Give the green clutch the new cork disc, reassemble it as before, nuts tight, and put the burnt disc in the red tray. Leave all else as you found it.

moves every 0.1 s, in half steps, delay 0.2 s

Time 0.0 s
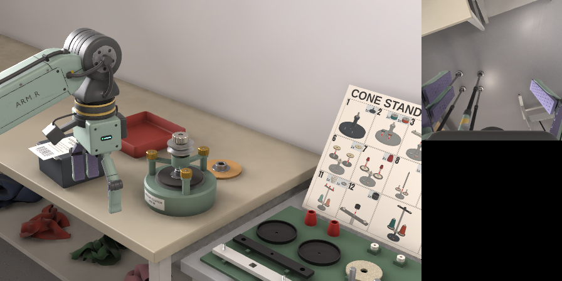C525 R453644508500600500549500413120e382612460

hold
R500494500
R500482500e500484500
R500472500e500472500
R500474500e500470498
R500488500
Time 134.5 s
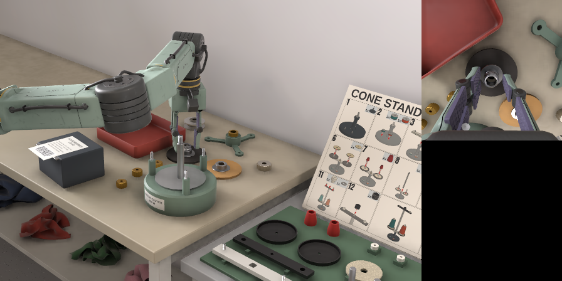C525 R485683647500600500598500521038e457624561

hold
hold
hold
hold
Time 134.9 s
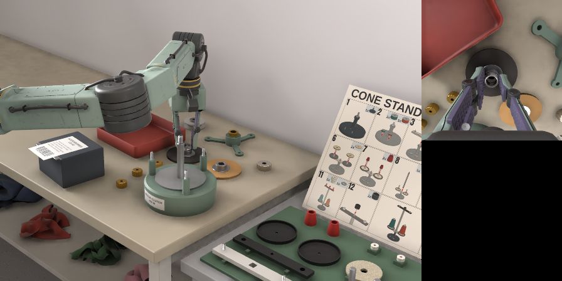C525 R485683647500600500598500521025e457624561

R500498500500500500490
R500486500
R504474498
R516468484e493480493
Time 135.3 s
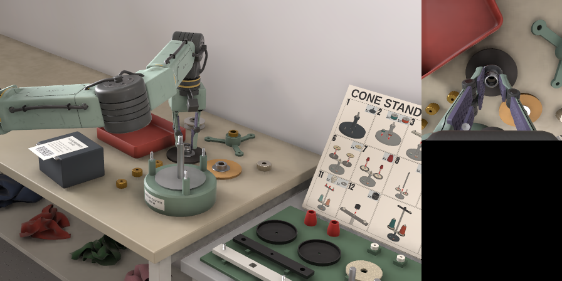C525 R485683647500600500598500521024e457624561

R534472467e490482483
R560482446e489496473
R576494432e491506473
R574500434e491508475
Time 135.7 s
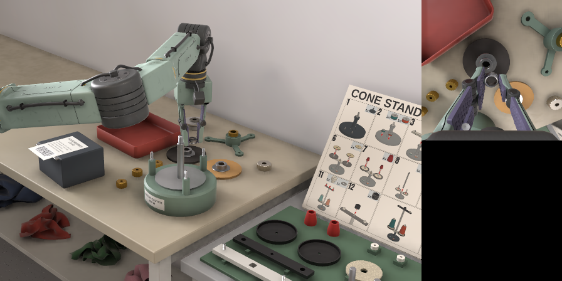C525 R490676642500600500598500522024e456620559

R563502442e494506483
R540512463
R520520481
R507514495
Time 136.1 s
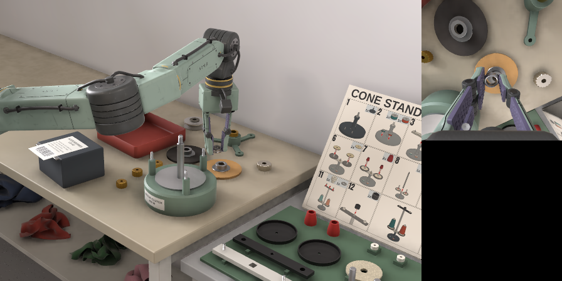C525 R504676630499600500598501521024e455622555

R502504498
hold
hold
R500508500
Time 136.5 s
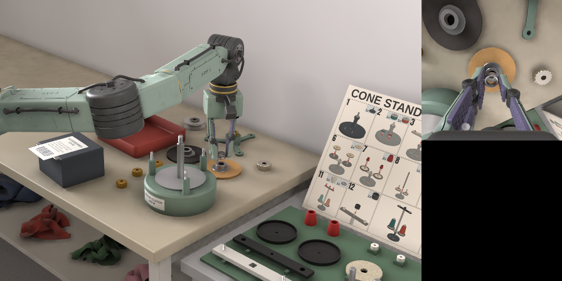C525 R506679628500600500598500521024e455624554

R500518500
R502520500
R502516500
R500510502
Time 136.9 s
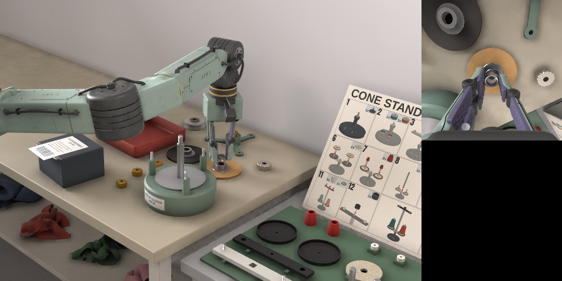C525 R506681628500600500598500521024e455625554

hold
hold
R500500500
R500500500500500500517
hold
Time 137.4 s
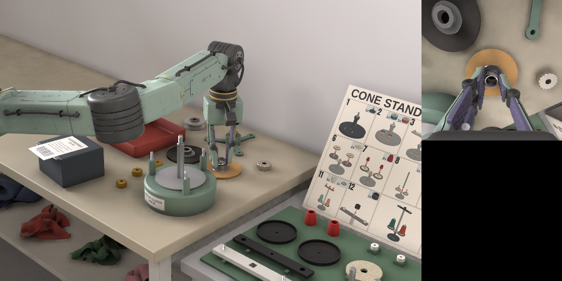C525 R506683628500600500598500521024e455626554

hold
hold
hold
hold
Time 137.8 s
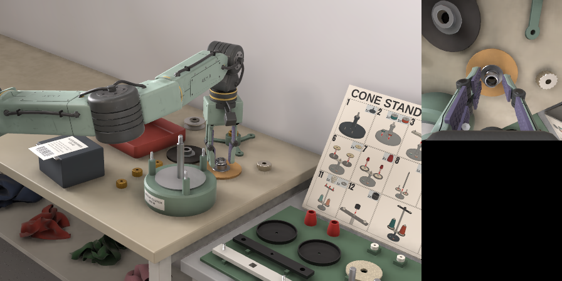C525 R506683628500600500598500521041e455626554

hold
R500504500
R500510500
R500514500
R500512500500500500476
hold
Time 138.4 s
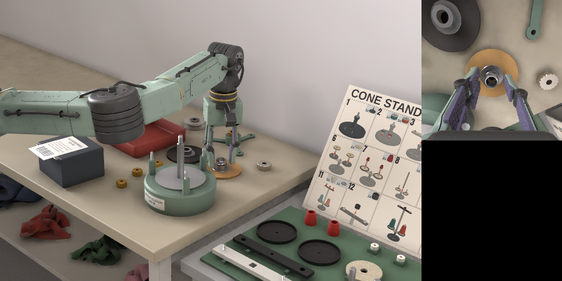C525 R506684628500600500598500521041e455626554

hold
hold
hold
hold
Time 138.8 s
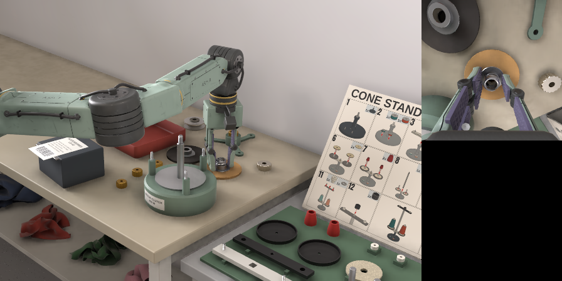C525 R506685628500600500598500521034e455627553

hold
hold
hold
R500490500
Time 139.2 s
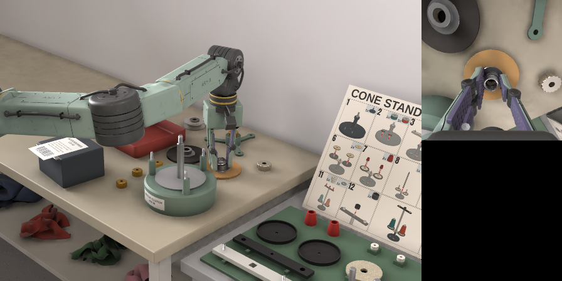C525 R506685628500600500598500521026e455627553

R500476500e496482499
R500454500e496472502
R500434500e495464505
R500410500e493458507
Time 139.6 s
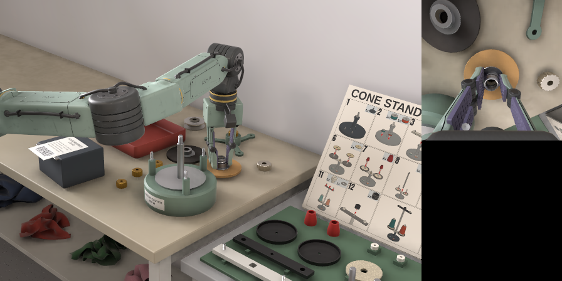C525 R506683628500600500598500521026e455626554

R498392500e491450511
R498382496e490444513
R493384489e485446510
R480402468e476454487
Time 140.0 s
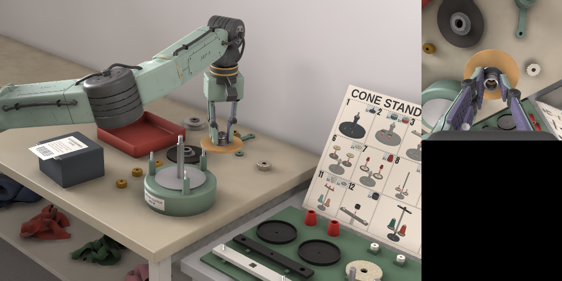C525 R506665628500600500598500521026e454617555

R467422448e467464462
R452450423e455478433
R442478407e445494414
R439494401e436504409
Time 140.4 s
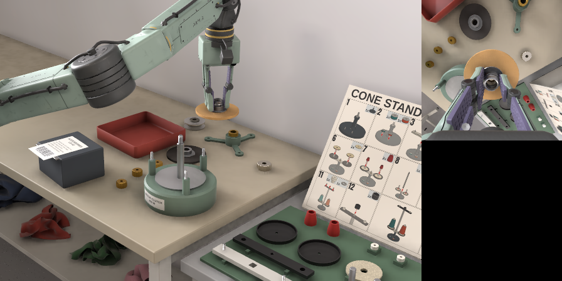C525 R502643621500600500598500521026e449607552

R440500405500498502500e435510415
R447504416e441514429
R459510435e453514447
R475520459
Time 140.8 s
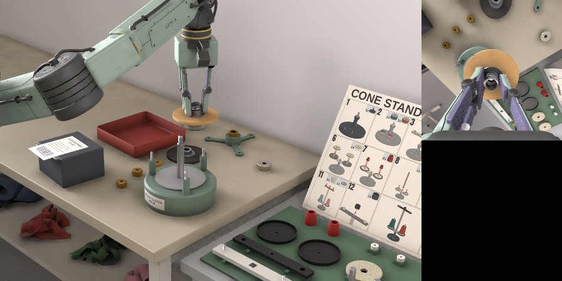C525 R491640604501600500598499522026e435607534

R488524481
R496516497
R500506500
R500500500
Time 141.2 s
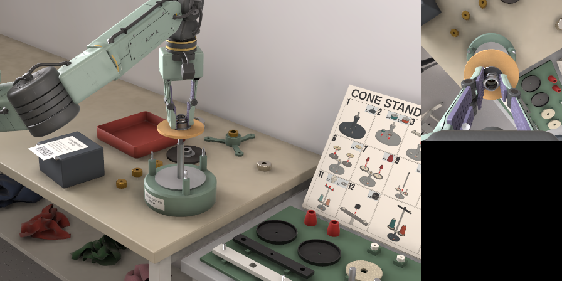C525 R483643592500600500598500522026e428610525

hold
R500500500
R500506500
R500514502
R500520502
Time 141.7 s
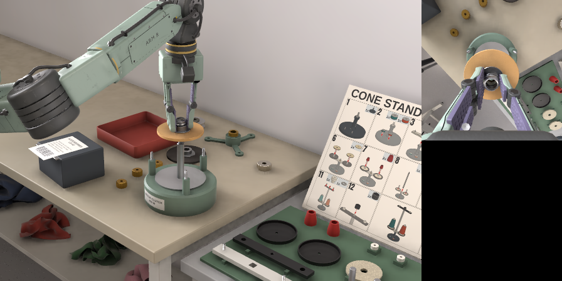C525 R483644592500600500598500522026e428610525

R500520500
R500520500
R500520500
R500520500e498504496
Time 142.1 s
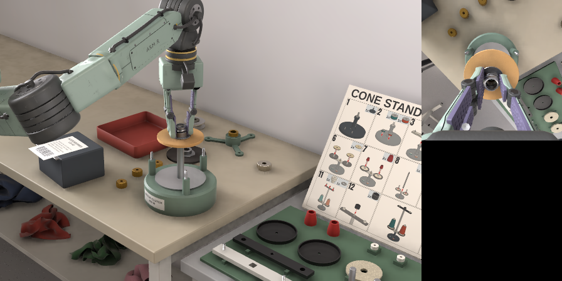C525 R483648592500600500598500522026e429612525

R500516500
R500508500
hold
hold
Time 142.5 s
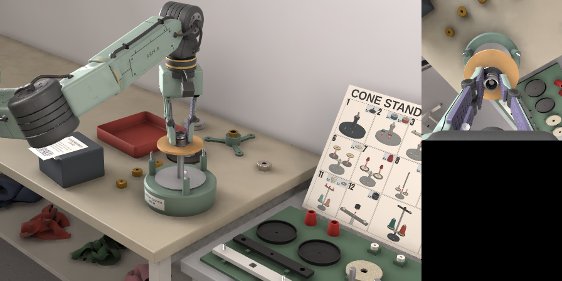C525 R483652592500600500598500522026e428614524

hold
R500512500
R500524500
R500536500
R500544500
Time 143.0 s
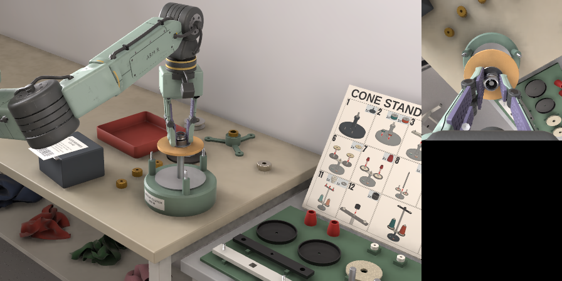C525 R483653592500600500598500522026e428615524

R500550498e499522492
R500548500e497518492
R500542500e499518494
R500536500e499518494
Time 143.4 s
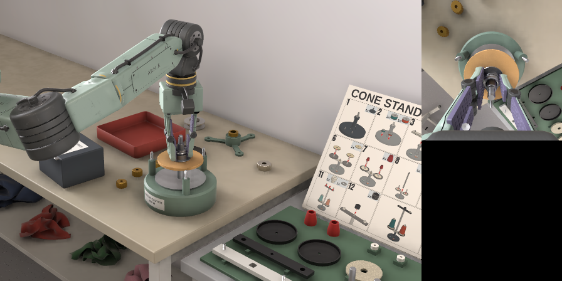C525 R484661592500600500597500522026e429620522

R500528498
R500518500
R500508500
hold
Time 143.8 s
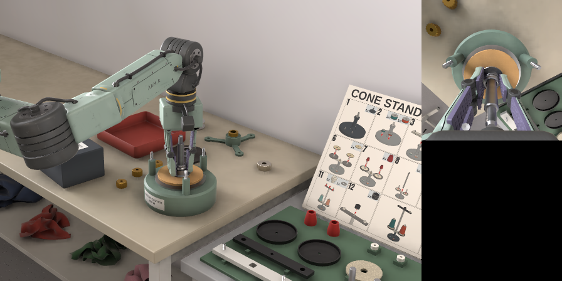C525 R484671592500600500598500522026e429623521

hold
R498504500500500500515
hold
hold
hold
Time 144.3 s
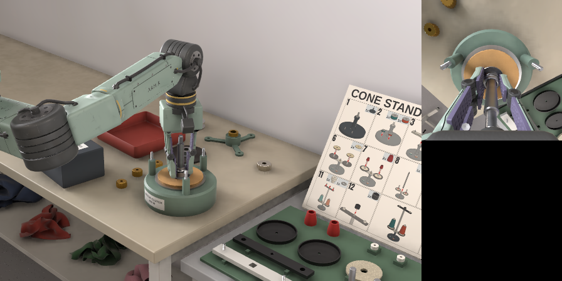C525 R484672592500600500598500522026e429624521

hold
hold
R500492500
R500480500
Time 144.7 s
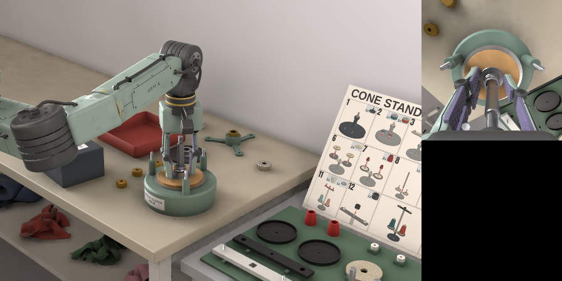C525 R483672592500600500598500522041e428624521

R502462500
R502442500e499468508
R500430500e497458510
R498428502
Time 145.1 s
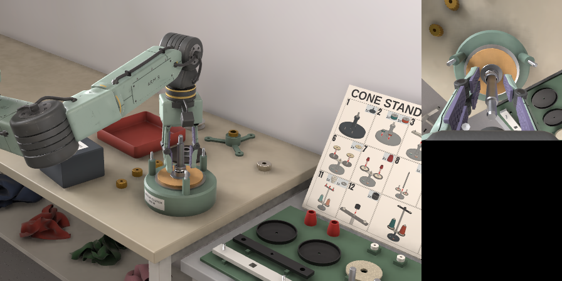C525 R484666592500600500598500522041e429622521

R500426502
R502430504
R508442517500500500513e511464525
R517458540
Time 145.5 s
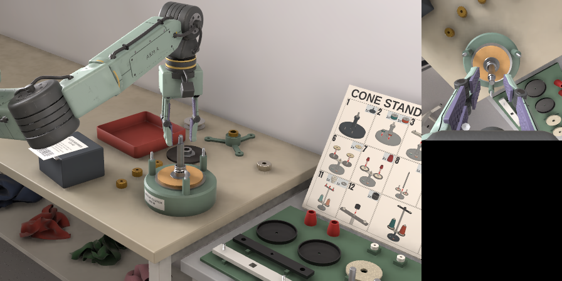C525 R483651592500600500598500522041e428614524

R529478567
R540492592e560482573
R544500605e563484585
R547500613e562488593
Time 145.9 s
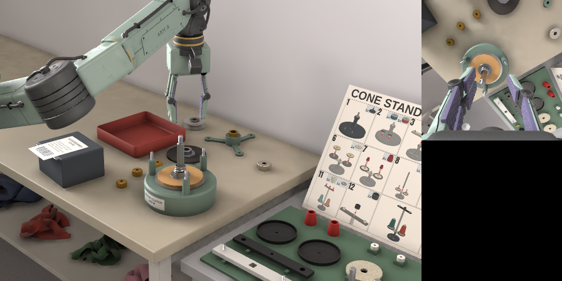C525 R488643602500600500598500522054e434608532

R546502611e559492599
R548502611e551496602
R549500615e546498611
R549500617e539500618
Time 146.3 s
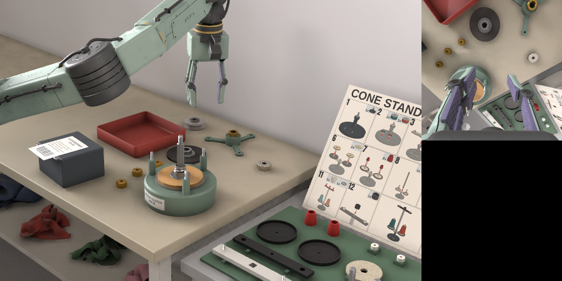C525 R498643626499600500598501522054e448606552

R547504613e531504619
R546512611e523512622
R543526597e516518607
R534544574
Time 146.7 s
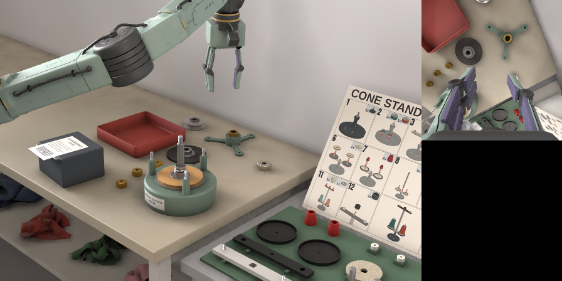C525 R508643650499600500598501522054e456606577

R522556548
R514566529
R508572515
R505574505e508530485
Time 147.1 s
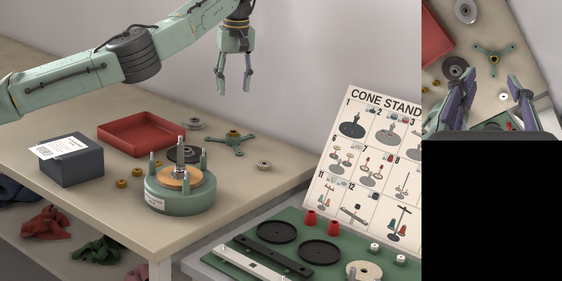C525 R514652665499600500598501522054e459611596

R502572500
R500572498
R500564500
R500546500
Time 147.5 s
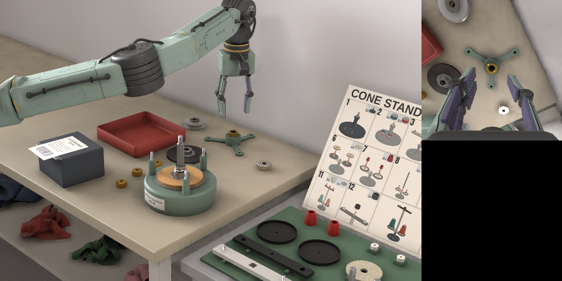C525 R515668666500600500598500522054e461618594

R500528500
hold
hold
hold
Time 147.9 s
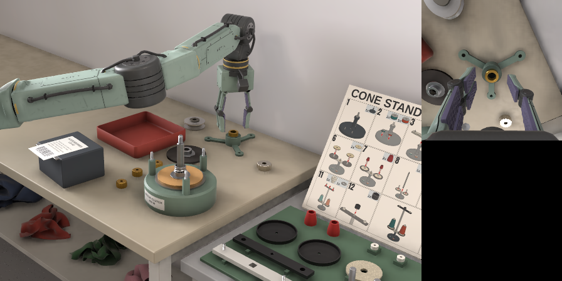C525 R515677666500600500598500522054e463624592

R500508500
R500520500e502502502
R500532500
R500532500
R500530500
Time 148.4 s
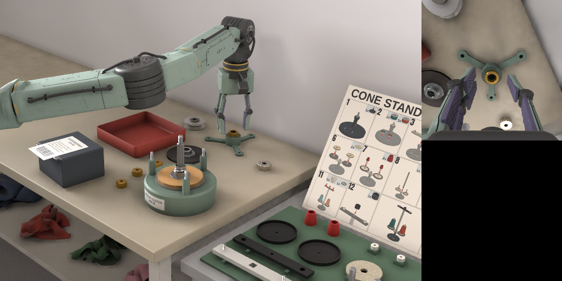C525 R515678666500600500598500522054e463624592

R500520500500500500476
R500512500
hold
hold
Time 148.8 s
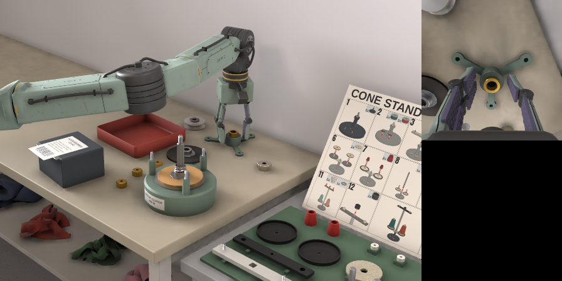C525 R515685666500600500598500522054e463627592

hold
hold
hold
hold
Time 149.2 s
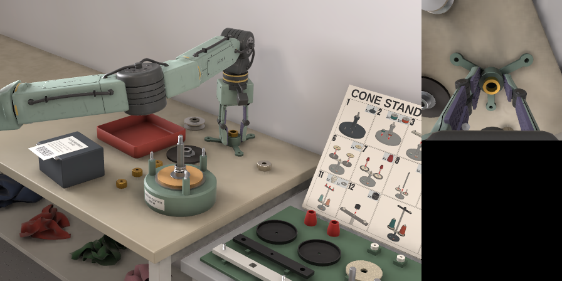C525 R515686666500600500598500522039e463627592

R500498500
R500488500
R500474500
R500454500
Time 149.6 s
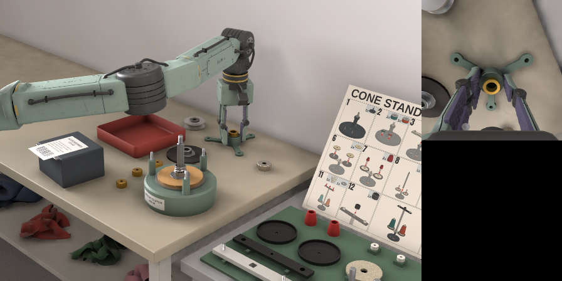C525 R515686666500600500598500522038e463627592

R500434500e493464505
R500412500e489452511
R500392498e488448518
R498380496e484446520
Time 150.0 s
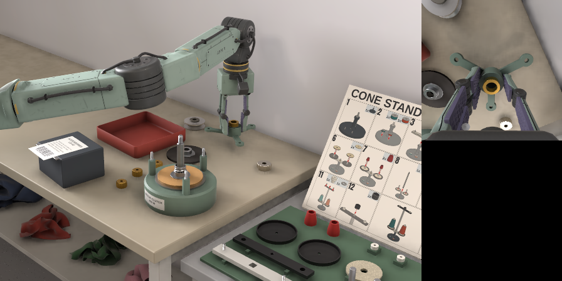C525 R515676666500600500598500522038e463623592

R495382489e484446514
R486400468e486452488
R477422444e486458449
R465448416e485468409
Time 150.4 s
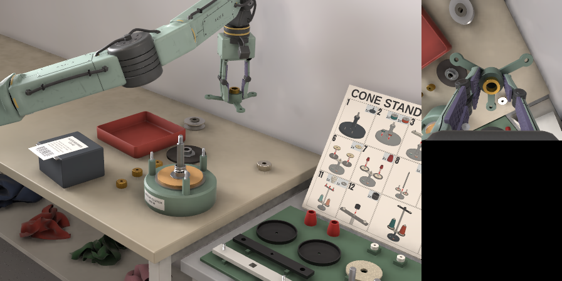C525 R514652665500600500597500522038e460612596

R457474397e481482383
R454492391e477492378
R453498387e469496381
R453500385e461500386
